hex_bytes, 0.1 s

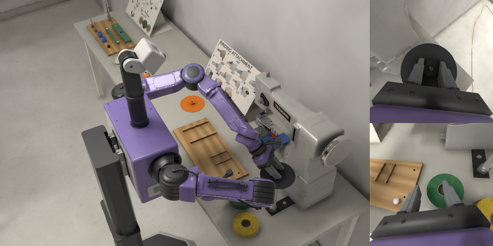R 116 1541 1157, 54 64 54, 70 0 -71, 52. L 287 1361 1084, 60 76 -25, -38 0 -92, 36. Base. Camera 1627, -4 70 71, 100 6 0

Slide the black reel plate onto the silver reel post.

80080080080080080071D7EE7FF812800800800BA0800800800
